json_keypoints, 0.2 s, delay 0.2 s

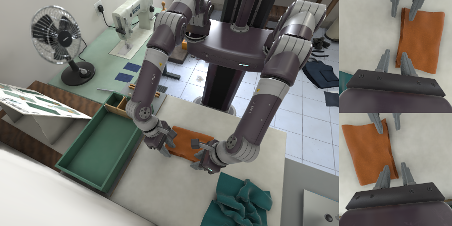R 612 -100 39, 7 44 -90, 100 -1 7, 32. L 614 13 39, 7 -43 -90, -100 1 -8, 32. Base. Camera 814 15 657, -49 -25 -84, -39 92 -4
{"right": {"points": [603.4, -152.9, 146.7, 585.8, -100.0, 37.3, 637.8, -100.5, 41.1]}, "left": {"points": [605.9, 64.6, 147.4, 587.9, 13.1, 37.4, 639.9, 12.4, 41.6]}, "base": [0.0, 0.0, 0.000]}

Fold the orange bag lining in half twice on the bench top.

{"right": {"points": [541.7, -151.3, 164.7, 510.6, -98.9, 55.9, 578.7, -99.4, 57.5]}, "left": {"points": [544.0, 65.1, 164.5, 512.3, 14.1, 55.2, 580.7, 13.3, 57.1]}, "base": [-0.1, 0.0, 0.000]}
